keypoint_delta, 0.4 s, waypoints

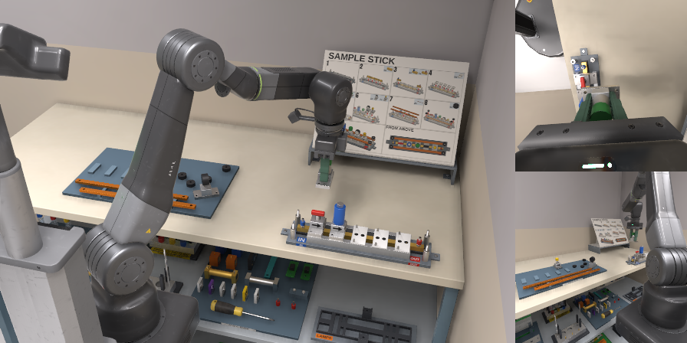R 164 760 1175, -1 100 0, 26 0 96, 29. Base. Camera 933, -1 54 84, 100 1 0

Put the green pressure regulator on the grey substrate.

R575516435506499509501499488 B500500500
